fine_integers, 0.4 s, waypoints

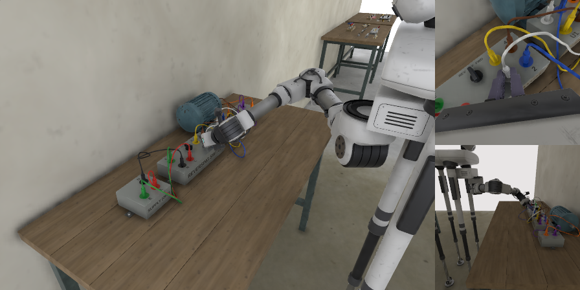R 761 -61 75, 67 -39 -63, -50 -86 0, 12. Base. Camera 229 742 646, 44 -73 -52, -86 -52 0
76148,-6117,7544,25535,-6883,12244,1215,0,0,0

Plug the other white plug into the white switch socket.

76042,-6007,7790,25550,-6885,12233,2415,-3,-4,-1
